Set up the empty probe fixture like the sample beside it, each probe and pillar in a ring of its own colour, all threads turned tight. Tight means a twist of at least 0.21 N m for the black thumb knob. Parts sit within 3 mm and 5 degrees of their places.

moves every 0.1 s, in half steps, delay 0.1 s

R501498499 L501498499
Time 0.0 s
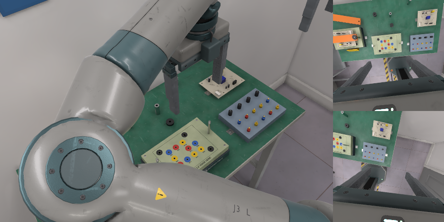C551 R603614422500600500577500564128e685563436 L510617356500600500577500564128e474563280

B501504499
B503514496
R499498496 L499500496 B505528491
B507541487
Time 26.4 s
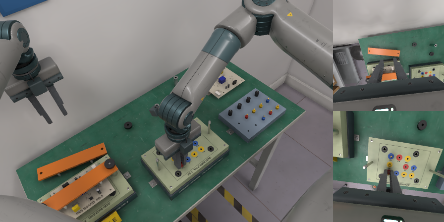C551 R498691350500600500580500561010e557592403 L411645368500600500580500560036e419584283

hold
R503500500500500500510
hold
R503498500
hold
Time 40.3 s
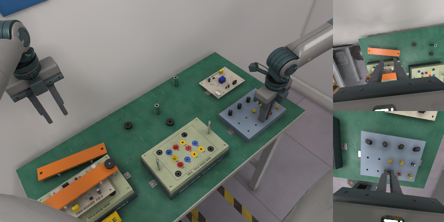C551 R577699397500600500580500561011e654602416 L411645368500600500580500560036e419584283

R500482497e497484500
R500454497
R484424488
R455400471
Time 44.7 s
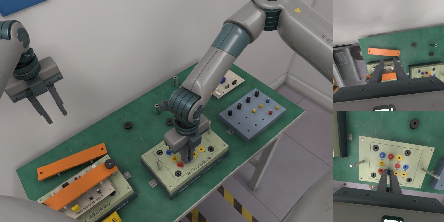C551 R504691354500600500580500561010e563591407 L411645367500600500580500560036e419585283

hold
hold
R501496499
R503486497
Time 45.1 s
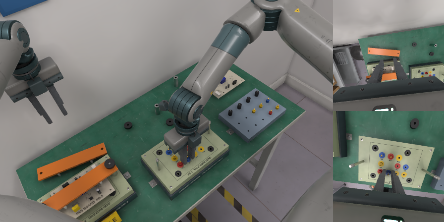C551 R504691355500600500580500560020e563592407 L411645368500600500580500560036e419585283

R503468497e506474497
R514442509e524456502
R534412526e552444512
R564404547e591442528
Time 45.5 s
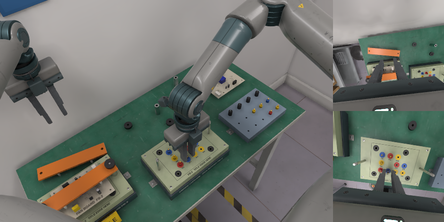C551 R505686355500600500580500561020e564588406 L410645368500600500580500560036e419585283

R592414568e620452539
R611438583500500500500e642466546
R619458592e656484547
R625474595e662498541
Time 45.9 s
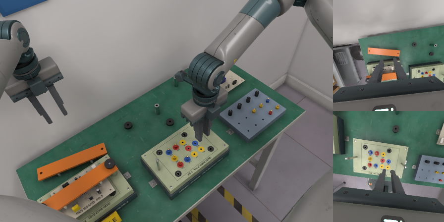C551 R519673366499600500580501561020e582579412 L411645368500600500580500560036e419584283

R626488596e667510534
R627500595e664520526
R627510595e665530517
R625522595e660538508
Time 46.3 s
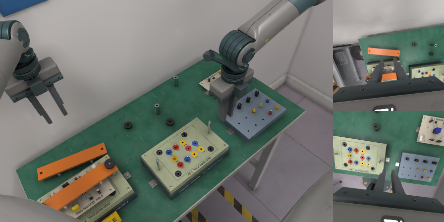C551 R539671382499600500580501561020e609579418 L411645368500600500580500560036e419585282

R623534593e654546500
R618550590e643552494
R611568586
R593584569
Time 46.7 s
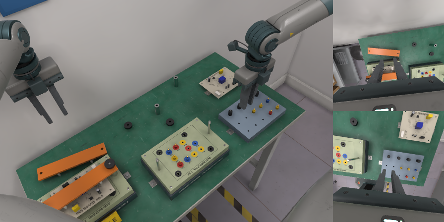C551 R559677397499600499580501561020e636586418 L411645368500600500580500560036e419585282

R569596551
R541596530
R521588514e501546507
R507566505e488530508
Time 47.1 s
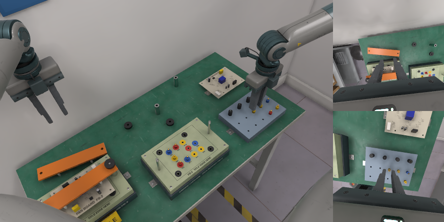C551 R570692406500600499580501561020e650597417 L411644368500600500580500560036e419585283

R503538500
hold
hold
hold
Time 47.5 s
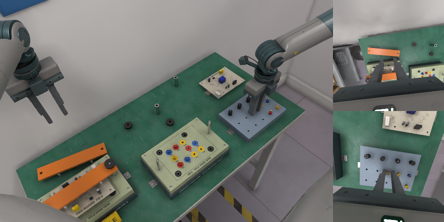C551 R570699406500600500580500561020e649601418 L411645368500600500580500560036e419585283

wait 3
R497498497
hold
R497498497
hold
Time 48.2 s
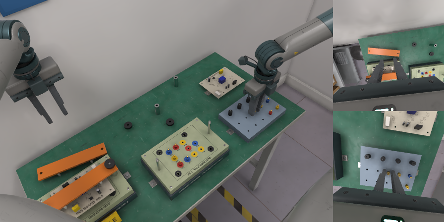C551 R570699406500600500580500561020e648601418 L411645368500600500580500560036e419585283

hold
hold
R501498499500500500480
hold
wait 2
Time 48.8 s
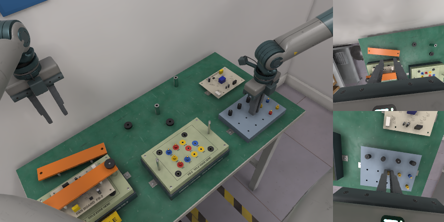C551 R570699406500600500580500561011e648601418 L411645368500600500580500560036e419585283

R500482497
R500454497
R485420489
R459392476
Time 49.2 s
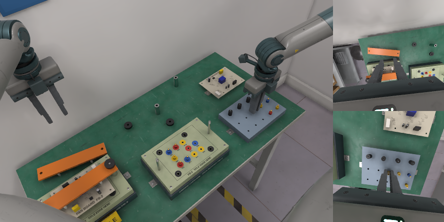C551 R570695406500600500580500560010e649600418 L411645368500600500580500560036e419585283

R423380457e425426507
R394388443e388422511
R374404434e358424508
R362420426e341434501
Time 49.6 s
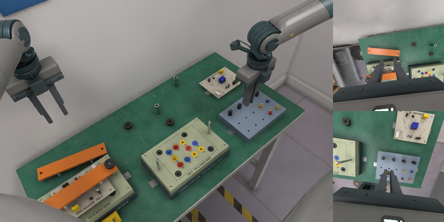C551 R557677400500600500580500560010e640589418 L411644368500600500580500560036e419584283

R355434421e335444494
R352446418e329456485
R351462417e327470477
R348480417e327484468
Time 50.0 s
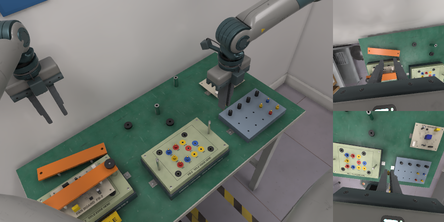C551 R533667388501600500580499560010e613578418 L411645368500600500580500560036e419584283

R351508420e330504463
R358542424e337528462
R382570437e361548467
R420592457e398562480
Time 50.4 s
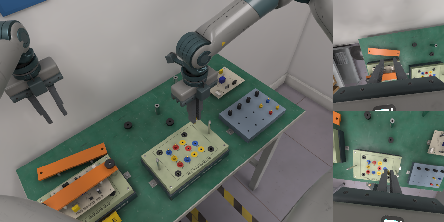C551 R509669375501600500580499560010e585577412 L410645367500600500580500560036e419585283

R457590477
R485576492
R499550499
R503526500
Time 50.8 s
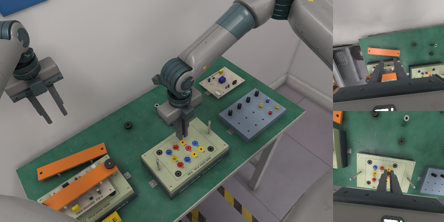C551 R500683371500600500580500560010e571586409 L411645368500600500580500560036e419584282

hold
hold
hold
hold
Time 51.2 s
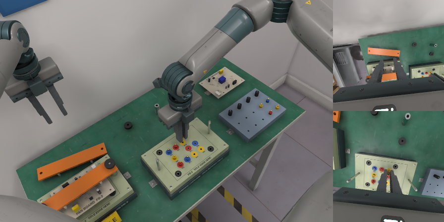C551 R500685371500600500580500561010e570588410 L411645367500600500580500560036e419584282

hold
hold
R504498499
R506498500
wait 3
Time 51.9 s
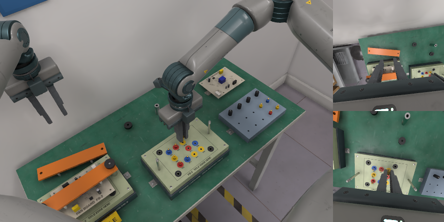C551 R501685371500600500580500560010e571588410 L411645367500600500580500560036e419584282

hold
R503500500
R503504500
R503510500
R503516497
R503524497
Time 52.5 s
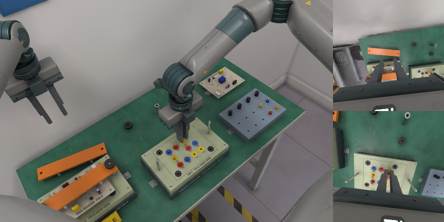C551 R501686371500600500580500560010e571589410 L411645367500600500580500560036e419584282

R504530499
R503526500
R503518500
hold
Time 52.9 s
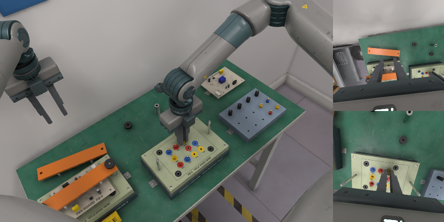C551 R501690371500600500580500560010e570591410 L411645368500600500580500560036e419584282

hold
hold
R503500500500500500510
hold
hold
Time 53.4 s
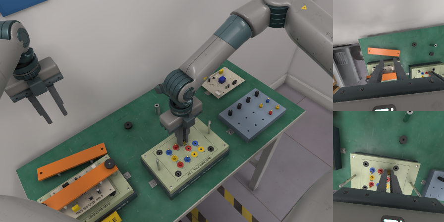C551 R501691371500600500580500561016e570592411 L411645367500600500580500560036e419584282

hold
R501494499
R501478499
R506454500
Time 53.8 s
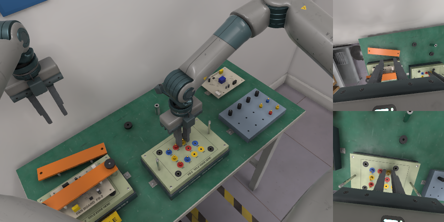C551 R501691371500600500580500560020e570592411 L411645368500600500580500560036e419584282

R522418507e530446500
R546390515
R584390529
R617410542
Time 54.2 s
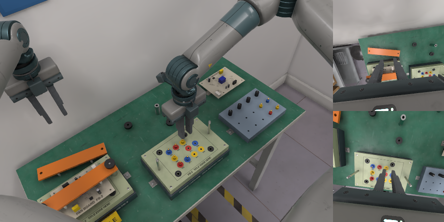C551 R505678372500600500580500560020e574585411 L410645367500600500580500560036e419584282

R641442553500500500500e651468535
R655470559e663486533
R659492561e669502527
R660510559e672520522
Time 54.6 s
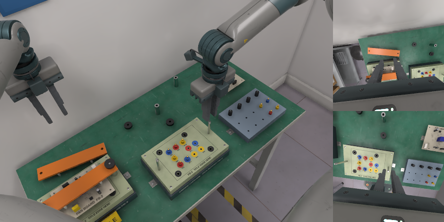C551 R527669381499600500580501561020e597578416 L411645368500600500580500560036e419584283

R659522558e672532513
R659534558e675544505
R656542558e670552493
R652552556e669560483
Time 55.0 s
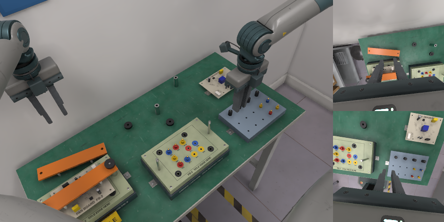C551 R552672391499600500580501561020e627581418 L411645368500600500580500560036e419585282

R648564555e660566473
R639574551e650568466
R617584542
R588588531
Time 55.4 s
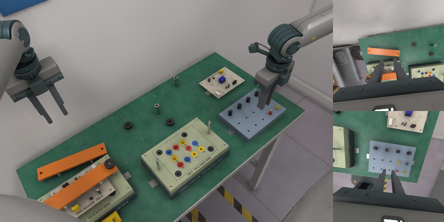C551 R576683400499600500580501561020e655592414 L411645368500600500580500560036e419585283

R552586518
R525576507
R507552502
hold
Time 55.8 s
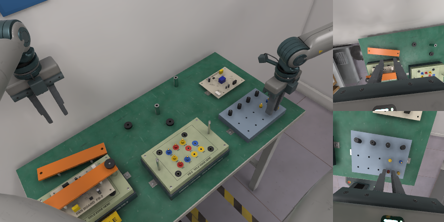C551 R585697403500600500580501561020e665601411 L411645368500600500580500560036e419585283

hold
hold
hold
hold
hold
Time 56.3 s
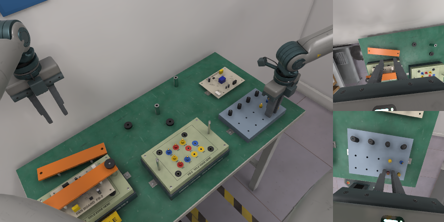C551 R585699403500600500580500561020e665603412 L411645368500600500580500560036e419585283

hold
R497498497
hold
hold
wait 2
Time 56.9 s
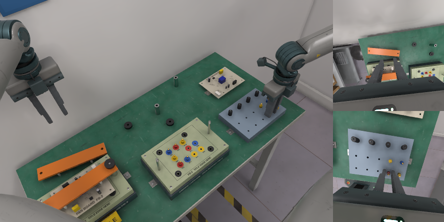C551 R584699403500600500580500561020e664603412 L411645368500600500580500560036e419585283

R501498499500500500480
hold
hold
hold
R500482497
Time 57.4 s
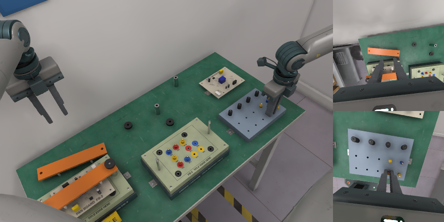C551 R585699403500600500580500561010e664603412 L411645368500600500580500560036e419585283

R500454497
R488418492e494460497
R470386482e477438502
R439374469e441422513
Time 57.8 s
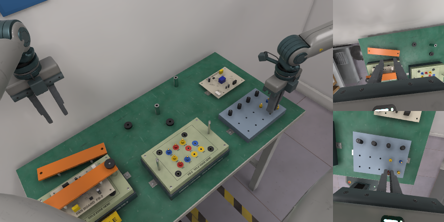C551 R584691403499600500580500560010e665601411 L411645368500600500580500560036e419585283

R409380453e400414524
R384400441e366418531
R367420432e340422530
R359440426e325434522
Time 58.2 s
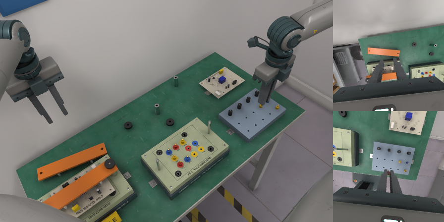C551 R569673396500600500580500560010e652587414 L411645368500600500580500560036e419585283

R353454423e320444513
R351466423e317456502
R348478422e316468492
R348494422e315482482
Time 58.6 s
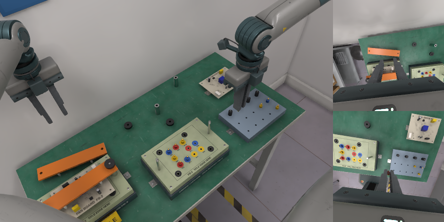C551 R545665384501600500580499560010e623576417 L411645368500600500580500560036e419584283

R348508422e319494474
R353528426e324512468
R359550429e332534464
R384572441e358550470
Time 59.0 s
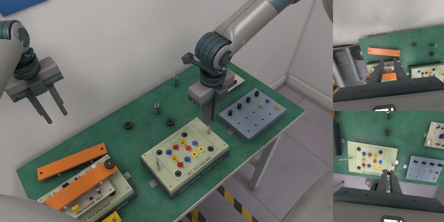C551 R520667372501600500580499560010e593574413 L411645368500600500580500560036e419584283

R418588458
R453586475
R481570491
R496548498
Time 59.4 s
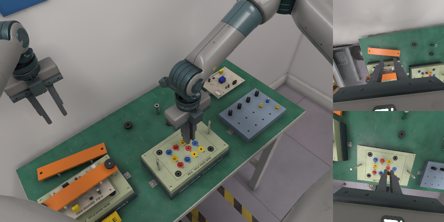C551 R505680365501600500580499561010e572582409 L410645367500600500580500560036e419584282

hold
R503510500
hold
hold
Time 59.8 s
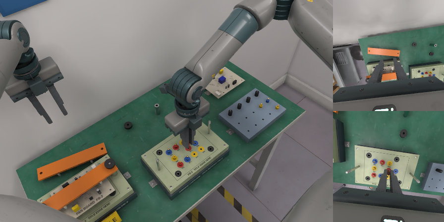C551 R505685365500600500580500560010e571586409 L411645368500600500580500560036e419584282

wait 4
R506498500
hold
hold
hold
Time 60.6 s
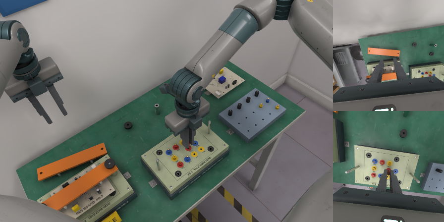C551 R505685365500600500580500561010e571586409 L411645367500600500580500560036e419584282

hold
R503500500
R503504500
R503510500
R501516499
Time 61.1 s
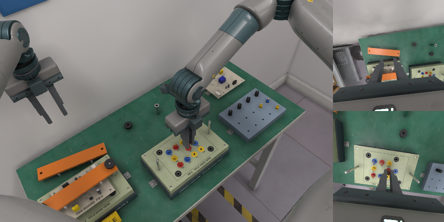C551 R506686365500600500580500561010e571586410 L411645367500600500580500560036e419584282

R501524499
R503530500
R503526500
R503518500
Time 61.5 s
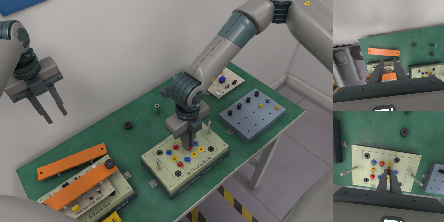C551 R505690365500600500580500561010e570589410 L411645367500600500580500560036e419584282

R504508499
hold
hold
R503500500500500500510
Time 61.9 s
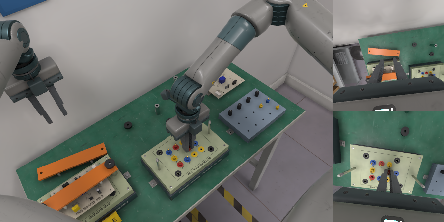C551 R505691365500600500580500561010e570590410 L411645367500600500580500560036e419584282

hold
R503498500
hold
R501492499
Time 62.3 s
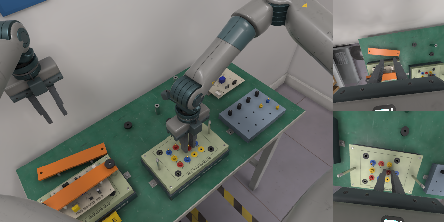C551 R506691365500600500580500561020e570590410 L411645368500600500580500560036e419584282

R503478497e502484496
R506456500
R519420509
R539392522
